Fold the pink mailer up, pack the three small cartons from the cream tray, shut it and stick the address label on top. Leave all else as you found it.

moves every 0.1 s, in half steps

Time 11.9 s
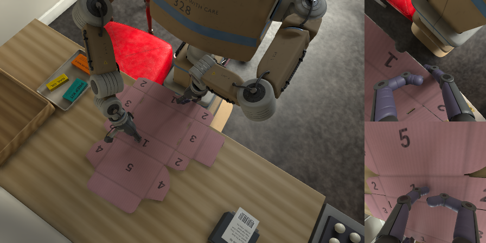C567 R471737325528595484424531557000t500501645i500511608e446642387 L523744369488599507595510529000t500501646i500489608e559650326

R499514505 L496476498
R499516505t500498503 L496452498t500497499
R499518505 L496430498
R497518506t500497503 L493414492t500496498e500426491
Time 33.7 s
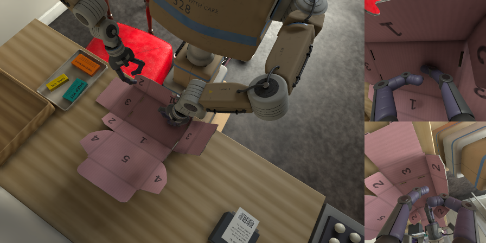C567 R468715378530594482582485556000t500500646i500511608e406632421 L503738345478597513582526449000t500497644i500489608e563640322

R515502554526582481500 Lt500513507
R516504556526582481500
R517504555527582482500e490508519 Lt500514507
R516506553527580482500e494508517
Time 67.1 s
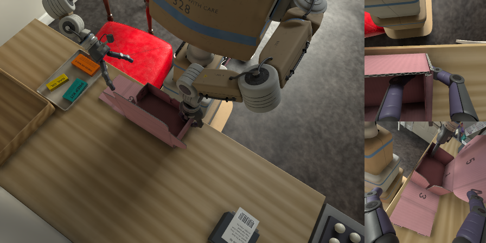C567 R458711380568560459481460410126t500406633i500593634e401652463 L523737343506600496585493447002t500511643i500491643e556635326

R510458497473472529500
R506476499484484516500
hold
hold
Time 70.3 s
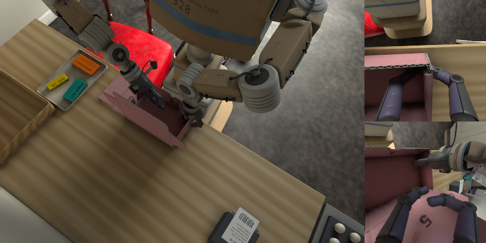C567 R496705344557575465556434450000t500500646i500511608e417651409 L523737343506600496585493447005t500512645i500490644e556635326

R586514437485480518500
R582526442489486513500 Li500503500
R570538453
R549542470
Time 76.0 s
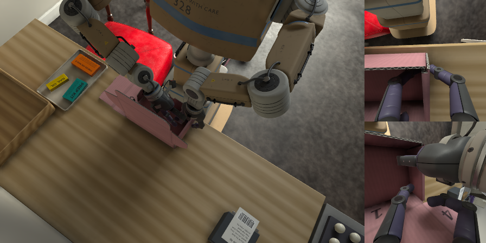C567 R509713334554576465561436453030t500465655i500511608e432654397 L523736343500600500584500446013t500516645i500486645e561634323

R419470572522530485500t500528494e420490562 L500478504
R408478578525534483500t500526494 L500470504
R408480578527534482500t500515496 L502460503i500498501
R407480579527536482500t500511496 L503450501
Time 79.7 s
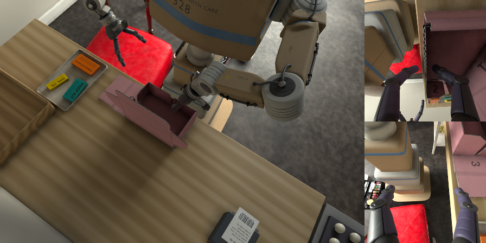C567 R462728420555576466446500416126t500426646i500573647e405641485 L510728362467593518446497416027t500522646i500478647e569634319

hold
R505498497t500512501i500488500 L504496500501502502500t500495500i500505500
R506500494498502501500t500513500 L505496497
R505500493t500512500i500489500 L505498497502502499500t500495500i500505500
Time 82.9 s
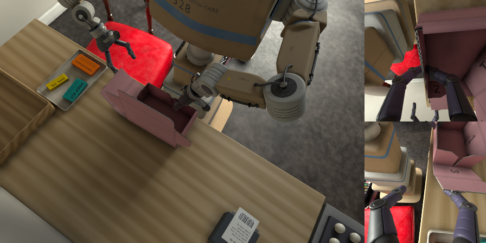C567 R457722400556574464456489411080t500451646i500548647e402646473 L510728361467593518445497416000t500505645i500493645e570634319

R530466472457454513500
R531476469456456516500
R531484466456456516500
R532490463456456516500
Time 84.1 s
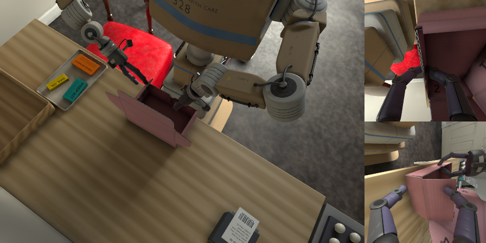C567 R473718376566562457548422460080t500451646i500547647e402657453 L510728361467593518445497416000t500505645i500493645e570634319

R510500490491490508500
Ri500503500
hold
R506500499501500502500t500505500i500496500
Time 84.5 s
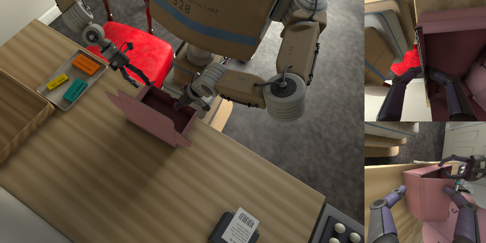C567 R474718375566562458552422466080t500451646i500548646e402658451 L510728361467593518445497416000t500505645i500493645e570634319

R518504487504496507500i500495500
R528510477507492512500
R528514477510494517500t500502500i500495501
R520516486512498521500t500502500i500495501
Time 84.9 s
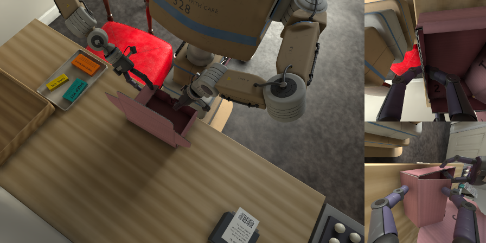C567 R478720372563568463559427465070t500456646i500543646e404659442 L510728361467593518446497416000t500505645i500493645e570634319

R513518495515500526500i500495501
R511516496517500530500t500504500i500495500
R511516496519500533500t500504500
R510516497519500533500t500505500i500495500
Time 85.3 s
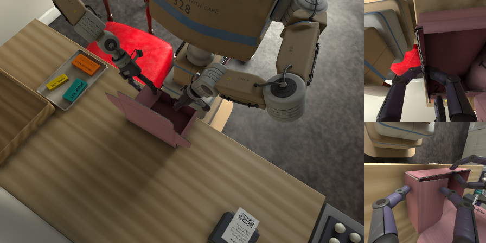C567 R480724371548583471571444458064t500459646i500540647e408658428 L510728361467593518445497416000t500505645i500493645e570634319

R506516499519500533500t500505500i500501500
R503514501519500533500t500505500
R504512500520500530500t500505500e551474416
R504512500520500530500t500505500e555466418
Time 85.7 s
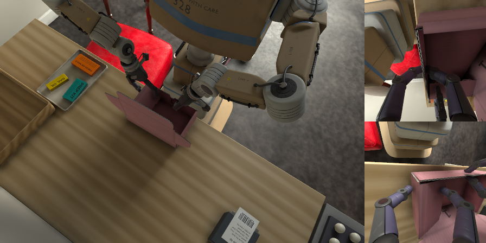C567 R480728371529594483581466452059t500465646i500540647e416654411 L510728361467593518445497416000t500505645i500493645e570634319

R504512500516500528500t500505500e556456424
R501512502512500525500t500506500e550460439
R499512503511500519500t500506500e543470455
R499512503509500516500t500506500e538484467
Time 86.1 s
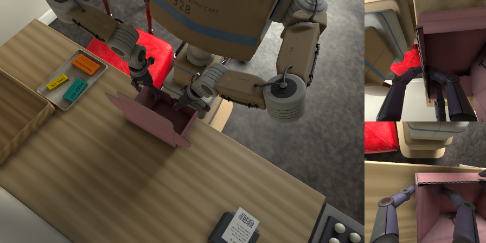C567 R479731371513599492585485450053t500471646i500541647e426646399 L510728361467593518445497416000t500506645i500493645e570634319

R501508502507500512500t500502499i500498500e530488476
R500508504506500510500t500505498i500490499e527486478
R500506504505500509500t500505498i500489499e524488482
R499504503505500509500t500505499e521486484
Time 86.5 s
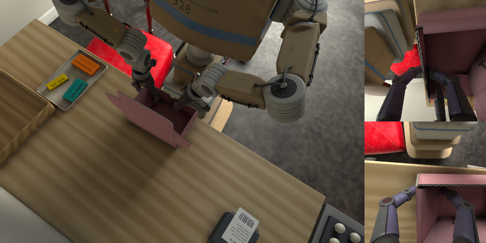C567 R479733371505600496586494449045t500476645i500537646e431643394 L510728361467593519445497416000t500506645i500493645e570634319

R499502503504500507500t500505499i500492499e518488487
R498502504503500505500t500506499i500491499e515486489
R499500505502500503500t500506499i500490499e511484491
R499500505502500503500t500507499i500488498e509488492
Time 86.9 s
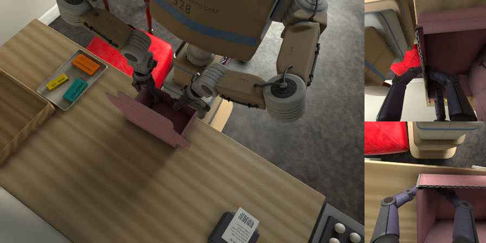C567 R478733372501600499586499449037t500480645i500533646e435640392 L510728361467593519445497416000t500505645i500493645e570634319

R498498504t500507499i500487498
R498498504t500509498i500486497
R498498504t500510497i500487497
R498498504t500511497i500486497
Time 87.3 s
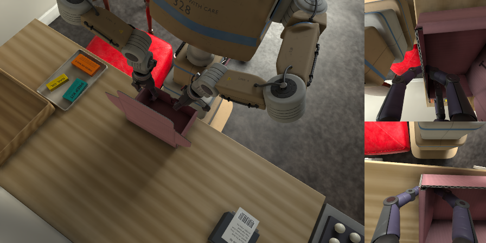C567 R477734372500600499586500449024t500484644i500525645e435639392 L510728361467593519445497416000t500505645i500493645e570634319

R498498504t500511497i500487497
Rt500512496i500486496
R498498504t500512496i500483495
R498496504t500513495i500481494
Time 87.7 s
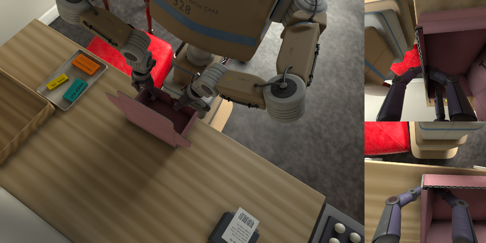C567 R477734372500600499586499449021t500487644i500524645e434639392 L510728361467593519445497416000t500505645i500493645e570634319

Rt500513495i500479493
R499496503501500502500t500514495i500478493
Rt500514494i500477492
Rt500515493i500475491
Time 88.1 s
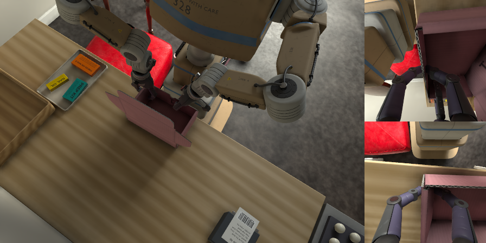C567 R476733373500600500586500449019t500489645i500524645e434639392 L510728361467593519445497416000t500505645i500493645e570634319

Rt500516492i500473489
Rt500517492i500472489
Rt500518491i500471488
Rt500519491i500470488
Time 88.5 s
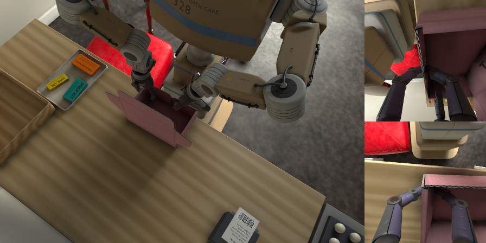C567 R476733373500600500586500449018t500489645i500524645e434639392 L510728361467593519445497416000t500505645i500493645e570634319

Ri500469487
Rt500520490i500468486
hold
Rt500522488i500468485
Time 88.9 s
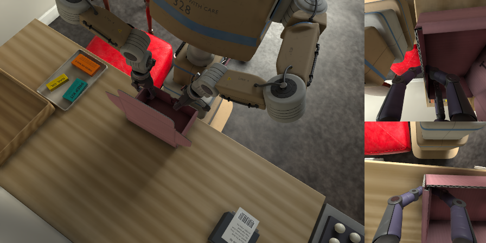C567 R476733373500600500586500449012t500490645i500519645e434639392 L510728361467593519445497416000t500505645i500493645e570634319

Rt500523487i500471485
Rt500523487i500475487
Rt500524487i500474486
Rt500524486i500472485
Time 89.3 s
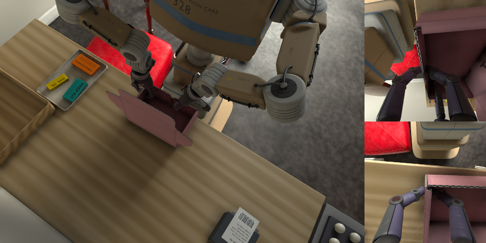C567 R476734373499600500586501449003t500494644i500513643e434639392 L511728361467593518445497416000t500505645i500493645e570634319

hold
hold
R506500499
R504506500
R505510501
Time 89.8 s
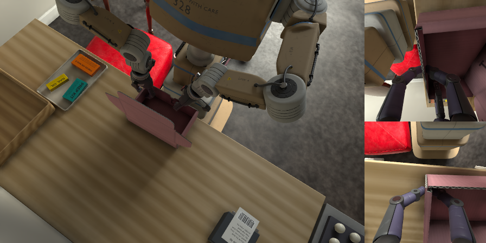C567 R475734373499600500586501449003t500494644i500513643e434639392 L511728361467593518445497416000t500505645i500493645e570634319

R505512501
R507516501
R507518501i500470483
hold
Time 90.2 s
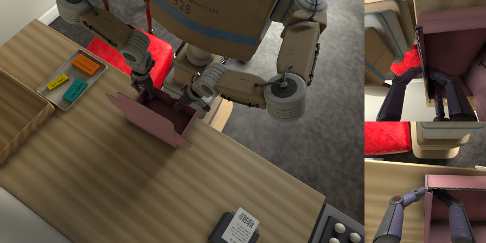C567 R475734373499600500586500449002t500494643i500513643e434640392 L511728361467593518446497416000t500506645i500493645e570634319

hold
R506512499501498497500t500512494i500484493
R507506496t500501500i500500501
R507502496t500498500i500502500
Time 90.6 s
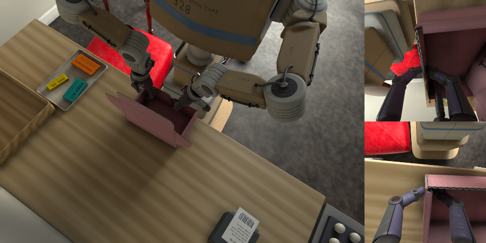C567 R476734372500600500586500450005t500492644i500513643e434640393 L511728361467593518446497416000t500505645i500493645e570634319

R505498497t500497500i500504501
R504492500t500490500i500508501
R503488501t500488501i500509502
Rt500487501i500505502
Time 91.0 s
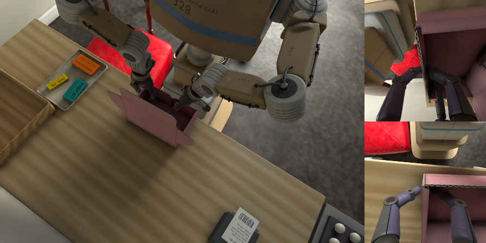C567 R476733372501600500586500450024t500481645i500521645e434639392 L511728361467593519445497416000t500505645i500493645e570634319

R501494502t500494501i500502502
hold
Rt500501501
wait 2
R499498503
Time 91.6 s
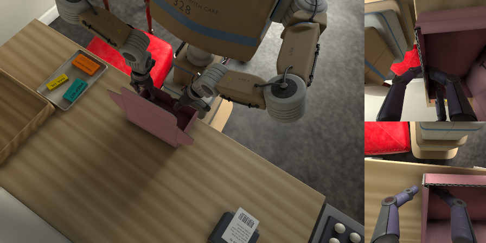C567 R476733372501600500586500450028t500477646i500522646e434639392 L511728361467593518445497416000t500505645i500493645e570634319

R498500504
hold
hold
hold
R501462502e502466496
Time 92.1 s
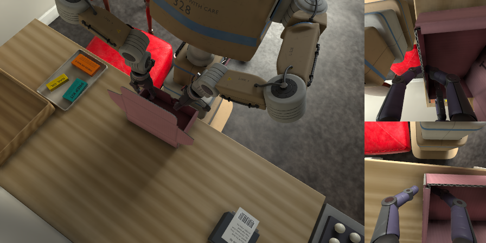C567 R476733372501600500586500450028t500477646i500522646e433639393 L511728361467593518445497416000t500505645i500493645e570634319

R503426501e503428498 Le498506501
R504408491e509408500
R505418481e514418501
R507448468e525448495
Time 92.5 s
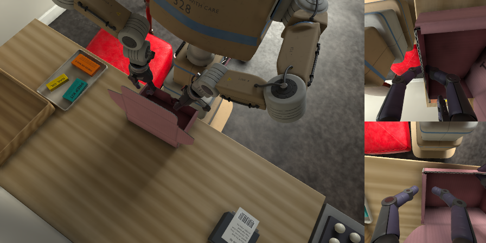C567 R476720371500600500586500450028t500477646i500522646e435623393 L511728361467593519445497416000t500505645i500493645e570634319

R510476462e526480490
R506504469
R500514479
R498518492
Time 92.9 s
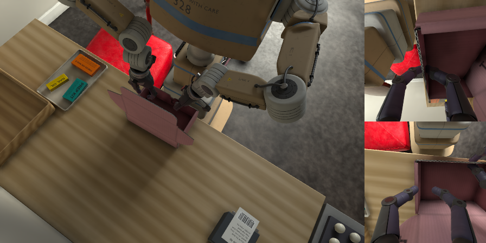C567 R477717363501600500586500450028t500477646i500522646e439622391 L511728361467593519445497416000t500505645i500493645e570634319

R500516500
R501514502
R501514502
R501514502
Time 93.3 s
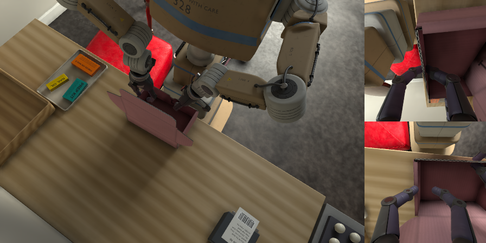C567 R477719363500600500586500450027t500478646i500522646e439624390 L511728361467593518446497416000t500506645i500493645e570634319

R501518502
hold
hold
hold
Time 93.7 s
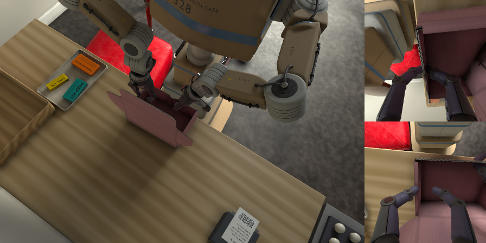C567 R477720363499600501586501450027t500478645i500522646e440624390 L511728361467593518446497416000t500506645i500493645e570634319

R501484502t500484502i500514500
R497458506498504497500t500471501i500522500
R470452524497522499500t500473500 L498500504
R440468544497542499500t500489499 L491498508
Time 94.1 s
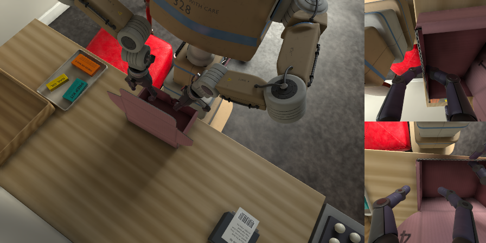C567 R475714364500600500583500445067t500455646i500538647e436620392 L511728361467593519445498416000t500506645i500493645e570634319

R416484559499558498500t500501500i500505500 L472498516
R409492563502564499500e416498566 L453498522500498500500
R408494564502566499500t500503500e424496573 L443498525
R406494565500566500500e432480583 L443498525500498500500
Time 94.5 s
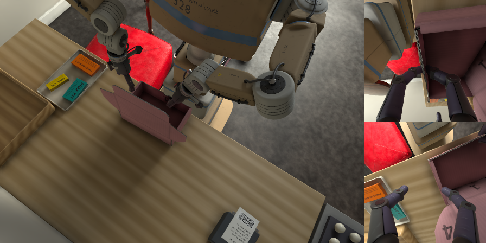C567 R457712376500600500552500415072t500455646i500543646e419619406 L503728365467593518446498416000t500506645i500493645e563635322

R406496565501566502500e437484587 L443498525500498500500
R409494563501566502500e443496590 L448498523
R409494563503568501500e444506596 L467498514
R411496562502564499500e453510600
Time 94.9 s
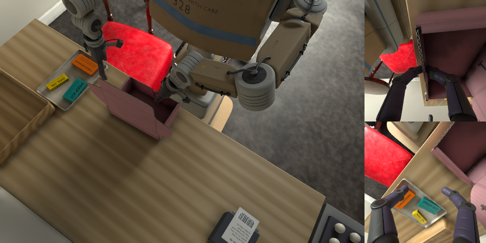C567 R437711389500600499507499400071t500456646i500543646e406618426 L492728369468593518447498415000t500506645i500493645e554636327

R411496562501564502500
R409494563501566502500 L504498500
R409494563501566502500
R415494557501562502500
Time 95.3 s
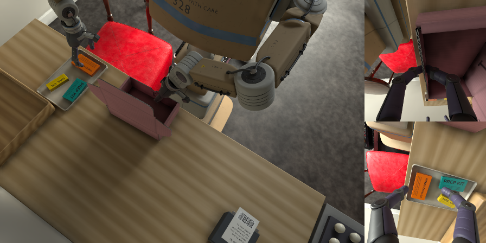C567 R418711402501600500461500408071t500456646i500543646e400621448 L492728369467593518447498415000t500506645i500493645e554636327

R448496539501540502500
R481496515
hold
hold
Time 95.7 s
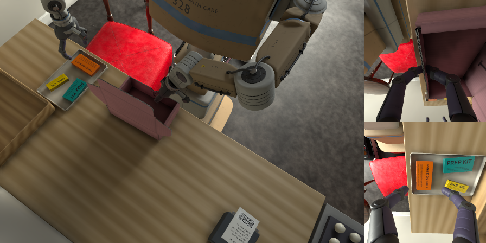C567 R411710407500600500446500416071t500456646i500543646e399623455 L492728369467593518447498415000t500506645i500493645e554636327

hold
hold
hold
R504496500
hold
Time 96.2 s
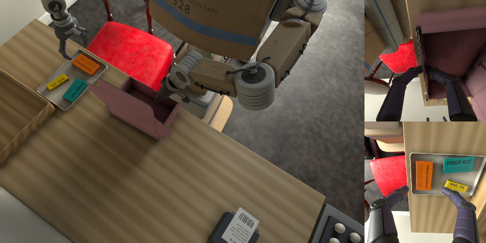C567 R411710407500600500446500416071t500456646i500543646e399623455 L492728369467593518447498415000t500506645i500493645e554636327

R504496500
hold
hold
R503520501
R503544501
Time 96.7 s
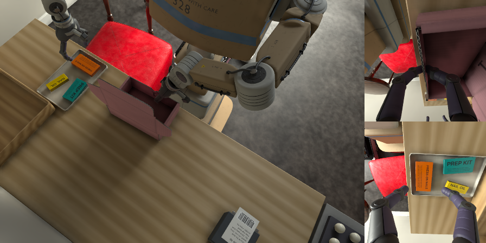C567 R411713407500600500446500416071t500456646i500543646e399623454 L492728369467593518447498415000t500506645i500493645e554636327

R504556502e497520486
R504550502e498516488
R504532502
R503512501
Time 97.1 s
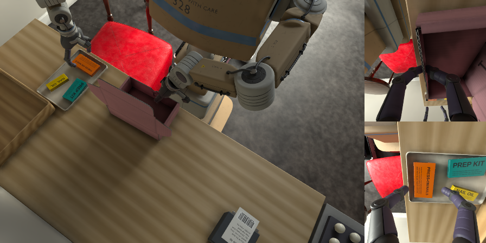C567 R412723407500600500446500416071t500456646i500543646e399627452 L492728369467593518447498415000t500506645i500493645e554636327

hold
hold
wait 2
R500530504
R498558508e498540492
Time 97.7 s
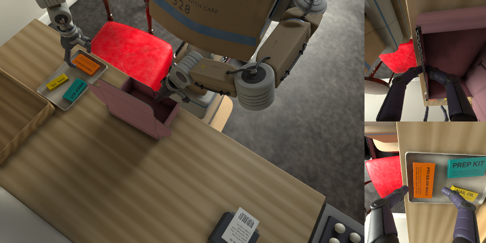C567 R411725407500600500446500416071t500456646i500543646e399628451 L492728369467593518447498415000t500506645i500493645e554636327

R498558508
R500538504
R502520499
R503514498
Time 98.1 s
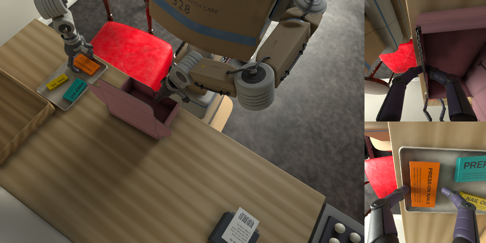C567 R411734407500600500446500416071t500456646i500543646e398634450 L492728369467593518447498415000t500506645i500493645e554636327

hold
hold
hold
Rt500505500i500495500 Lt500487493i500521489
Lt500499500i500501500
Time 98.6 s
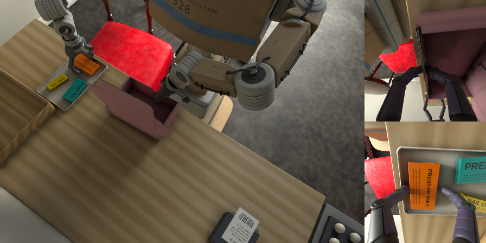C567 R411735407500600500446500416069t500457646i500543647e398635450 L492728369467593518447498415000t500506645i500493645e554636327

Rt500505500i500495500 Lt500502500i500498500
Rt500505500i500495500 L503498501500498500500t500504500i500496500
Rt500505500i500495500 Lt500511500i500490500
Rt500505500i500495500 Lt500520500i500482500
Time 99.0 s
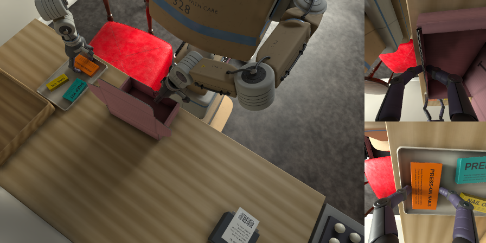C567 R411735407500600500446500416057t500464646i500537647e398635450 L492728369467593518448498415006t500511645i500489646e554636327

Rt500501500i500499500 L501498502t500515501i500485501
Rt500503499i500495499 Li500491500
Rt500506499i500490498
Rt500509498i500486497
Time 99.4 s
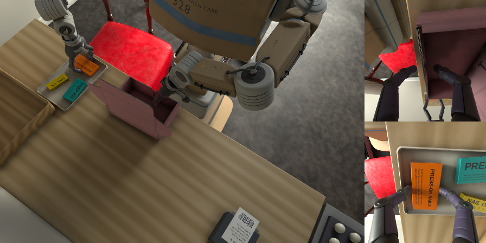C567 R411735407500600500446500416054t500465646i500536646e398635450 L492728369467593518448498415034t500526646i500475646e554636327

hold
Rt500510498i500486498
L508484498
Rt500509499 L517458493
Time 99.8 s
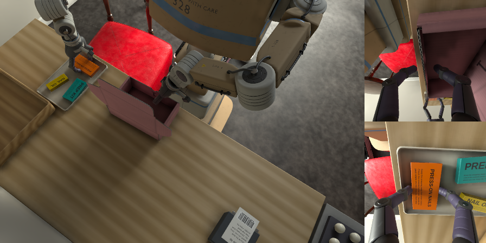C567 R411735407500600500446500416053t500466646i500535646e398635450 L493726368467593518448498415035t500526646i500475646e554635327

R503484501 L524442489498502501500
R503462501 L525440488495506503500e525446488
R504438500500498500500 L524452489491512505500
R509420495500494500500 L519464489484518509500
